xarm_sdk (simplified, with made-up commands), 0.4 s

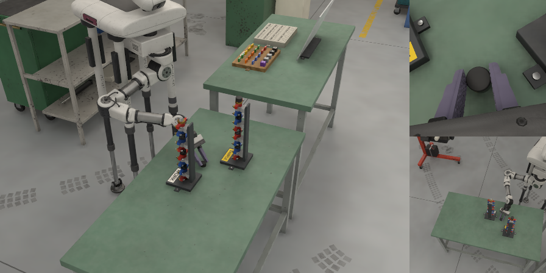R 728 -144 24, 71 3 -71, 4 -100 0, 29. Base. Camera 1991 -1237 1354, -61 54 -58, 67 74 -2
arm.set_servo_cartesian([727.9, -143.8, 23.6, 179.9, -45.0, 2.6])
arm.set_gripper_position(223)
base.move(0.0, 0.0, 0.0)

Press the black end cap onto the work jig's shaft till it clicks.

arm.set_servo_cartesian([727.0, -146.2, 94.7, 179.8, -45.0, -0.6])
arm.set_gripper_position(2)
base.move(-0.1, -0.1, 0.0)
